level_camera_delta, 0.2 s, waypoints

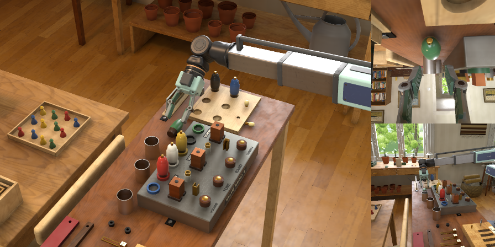R -40 1144 1365, -38 57 -73, 89 0 -46, 42. Base. Camera 1204, -1 65 76, 100 1 0

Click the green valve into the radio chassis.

R498530500500499500500
